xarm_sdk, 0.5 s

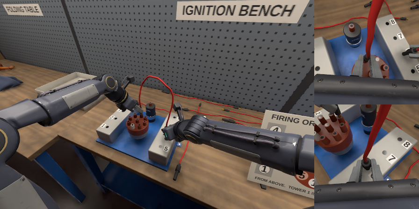R 469 -41 981, 62 35 -70, 49 -87 0, 19. L 556 94 1030, 35 -48 -80, -77 -64 4, 14. Base. Camera 59 1 1433, 80 1 -60, 1 -100 0
right.set_servo_cartesian([468.8, -41.1, 980.7, -179.7, -45.7, 29.3])
right.set_gripper_position(148)
left.set_servo_cartesian([556.4, 94.1, 1029.6, 177.1, -36.3, -48.5])
left.set_gripper_position(107)
base.move(0.0, 0.0, 0.0)

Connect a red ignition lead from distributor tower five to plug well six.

right.set_servo_cartesian([468.5, -41.3, 967.3, -179.8, -45.5, 29.3])
right.set_gripper_position(0)
left.set_servo_cartesian([555.8, 94.2, 1019.9, 177.0, -36.0, -48.5])
left.set_gripper_position(0)
base.move(0.0, -0.1, 0.0)
